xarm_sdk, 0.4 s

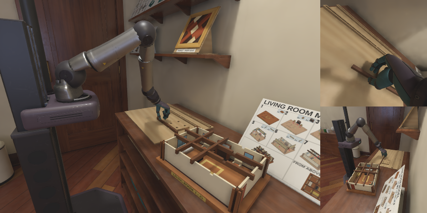R 561 87 47, 0 0 -100, 100 1 0, 19, tips 15 30 124, 24 64 126, 6 64 125, -10 40 66, -22 39 60. Base. Camera 71 -766 460, 46 83 -32, 88 -48 2
arm.set_servo_cartesian([561.2, 87.4, 47.1, -180.0, -0.1, 90.4])
arm.set_gripper_position(171)
arm.move_thumb(15.1, 29.8, 124.4)
arm.move_index(23.6, 64.1, 125.6)
arm.move_middle(6.1, 64.1, 125.2)
arm.move_ring(-9.9, 40.3, 66.0)
arm.move_little(-21.7, 39.2, 59.7)
base.move(0.0, 0.0, 0.0)

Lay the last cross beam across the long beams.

arm.set_servo_cartesian([561.0, 87.9, 35.1, -179.9, 0.0, 90.9])
arm.set_gripper_position(172)
arm.move_thumb(15.3, 29.7, 124.5)
arm.move_index(23.5, 64.0, 125.6)
arm.move_middle(6.0, 64.3, 125.3)
arm.move_ring(-9.9, 40.3, 66.1)
arm.move_little(-21.5, 39.2, 59.8)
base.move(0.0, -0.1, 0.0)
